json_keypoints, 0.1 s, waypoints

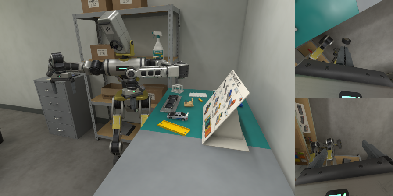R 302 -354 968, 0 0 -100, 0 -100 0, 110. L 377 87 884, 0 0 -100, 57 -82 0, 1. Base. Camera 1273 228 1294, -93 -6 -37, -5 100 -4
{"right": {"points": [302.2, -354.1, 1088.5, 302.0, -289.3, 968.4, 302.1, -419.3, 968.6]}, "left": {"points": [377.6, 87.5, 1004.4, 383.5, 78.6, 884.5, 371.4, 95.9, 884.4]}, "base": [0.0, 0.0, 0.000]}

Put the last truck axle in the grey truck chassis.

{"right": {"points": [302.4, -353.4, 1088.5, 302.3, -288.6, 968.5, 302.5, -418.6, 968.6]}, "left": {"points": [378.2, 86.4, 1004.4, 383.8, 78.2, 884.4, 372.2, 94.7, 884.5]}, "base": [0.0, 0.0, 0.059]}
